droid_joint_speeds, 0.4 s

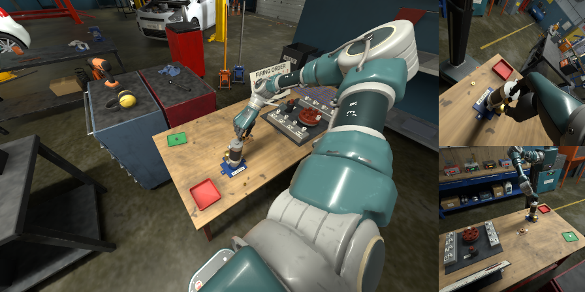R joints -38 116 -1 84 -20 68 59, 408 -425 1062, 0 0 -100, -5 100 0, 13, tips 15 27 124, 15 67 125, 7 43 70, -10 40 64, -22 39 57. Torso joints 835. Base. Head -38 50. Camera 114 -54 1552, 50 -39 -77, -62 -79 0

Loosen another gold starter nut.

[1.00, 0.16, -1.19, 0.80, 0.60, -1.60, 1.08, 0.86, 0.000, 0.000, 0.000, 0.000, 0.000, 0.000, 0.001, 0.000, 0.004, 0.000, 0.000, 0.003, 0.002, 0.000, 0.007, 0.001, 0.000, 0.000, 0.000, 0.00, 0.00]
